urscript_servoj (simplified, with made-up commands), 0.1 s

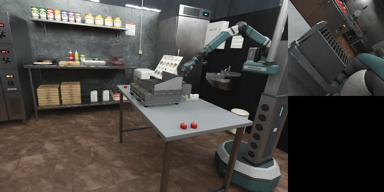R joints -68 55 79 2 -19, 324 666 1012, 24 6 -97, 12 99 9, 5, tips 15 32 124, 15 61 126, 7 43 74. Torso joints 774. Base. Camera -773 1573 1205, 87 -41 -29, -41 -91 6
servoj([-1.1885, 0.9518, 1.3813, 0.0385, -0.3309])
rq_move(242)
set_thumb([0.015, 0.032, 0.124])
set_index([0.015, 0.061, 0.126])
set_middle([0.007, 0.043, 0.074])
set_torso([0.774])
set_base([0.000, 0.000, 0.0000])

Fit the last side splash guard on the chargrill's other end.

servoj([-1.1767, 0.9511, 1.4010, 0.0189, -0.3453])
set_index([0.016, 0.061, 0.125])
